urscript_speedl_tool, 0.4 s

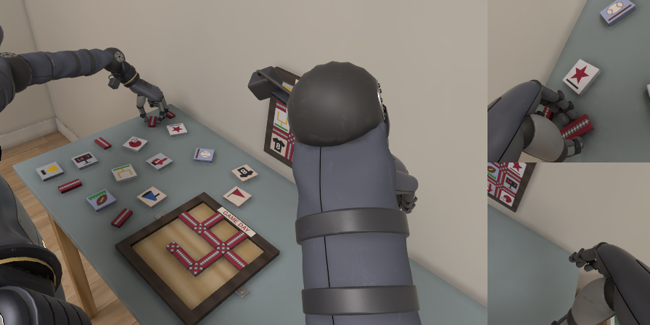R 153 343 335, 0 100 0, 78 0 62, 96, tips 15 -12 123, 21 106 124, 4 106 125, -13 107 122, -28 104 102. L -256 702 1093, 0 100 0, -100 0 -7, 25, tips 15 -26 125, 24 -67 126, 6 -66 126, -10 -40 66, -21 -39 60. Camera 721, 4 62 78, 100 -7 0

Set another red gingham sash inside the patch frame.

speedl(in_tool([0.000, 0.000, 0.000, 0.00, 0.00, 0.00]), a=5) # right
rq_move(0) # right
set_thumb([0.000, 0.000, 0.000]) # right
set_index([0.000, 0.000, 0.000]) # right
set_middle([0.000, 0.000, 0.000]) # right
set_ring([0.000, 0.000, 0.000]) # right
set_little([0.000, 0.000, 0.000]) # right
speedl(in_tool([-0.001, 0.000, 0.007, 0.00, 0.00, 0.00]), a=5) # left
rq_move(238) # left
set_thumb([0.002, -0.017, -0.005]) # left
set_index([-0.002, 0.008, -0.003]) # left
set_middle([0.000, 0.007, -0.003]) # left
set_ring([0.000, 0.000, 0.000]) # left
set_little([-0.001, -0.001, -0.004]) # left
